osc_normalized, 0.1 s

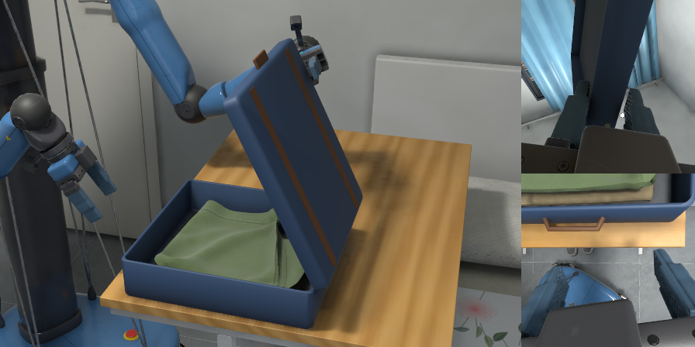R 417 -95 146, 35 36 -86, 64 -77 -6, 90. L 611 283 365, 66 -74 10, 65 64 41, 38. Base. Camera 1593 -770 886, -64 61 -46, 69 72 -1

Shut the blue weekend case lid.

[0.000, 0.000, 0.000, 0.000, 0.000, 0.000, -0.92, -0.012, -0.007, -0.008, 0.003, -0.012, -0.009, 0.19, 0.000, 0.000, 0.000]
